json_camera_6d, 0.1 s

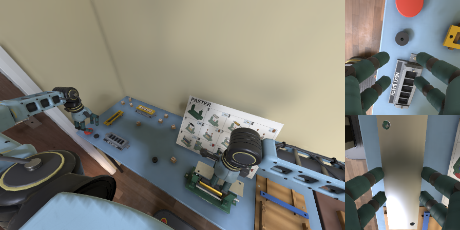R 171 230 436, 0 70 71, 48 -62 62, 42, tips 19 -29 130, 19 29 131, -19 29 131, -19 -29 131. L -467 65 672, 0 70 71, 29 -68 67, 32, tips 18 24 131, 19 -24 131, -19 -24 131, -19 24 131. Base. Camera 637, 0 -70 -71
{"right": {"position": [0.171, 0.230, 0.436], "rotation": [-0.878, -0.340, 0.336, 0.478, -0.623, 0.620], "gripper": 0.042, "thumb": [0.019, -0.029, 0.130], "index": [0.019, 0.029, 0.131], "middle": [-0.019, 0.029, 0.131], "ring": [-0.019, -0.029, 0.131]}, "left": {"position": [-0.467, 0.065, 0.672], "rotation": [-0.957, -0.205, 0.205, 0.290, -0.682, 0.671], "gripper": 0.032, "thumb": [0.018, 0.024, 0.131], "index": [0.019, -0.024, 0.131], "middle": [-0.019, -0.024, 0.131], "ring": [-0.019, 0.024, 0.131]}, "base": [0.000, 0.000, 0.000]}

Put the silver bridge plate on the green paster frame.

{"right": {"position": [0.170, 0.231, 0.439], "rotation": [-0.878, -0.343, 0.332, 0.478, -0.624, 0.619], "gripper": 0.027, "thumb": [0.019, -0.014, 0.126], "index": [0.019, 0.005, 0.123], "middle": [-0.019, 0.005, 0.123], "ring": [-0.019, -0.005, 0.123]}, "left": {"position": [-0.467, 0.065, 0.672], "rotation": [-0.957, -0.205, 0.205, 0.290, -0.682, 0.672], "gripper": 0.033, "thumb": [0.018, 0.024, 0.131], "index": [0.019, -0.025, 0.131], "middle": [-0.019, -0.024, 0.131], "ring": [-0.019, 0.023, 0.131]}, "base": [0.000, 0.000, 0.000]}
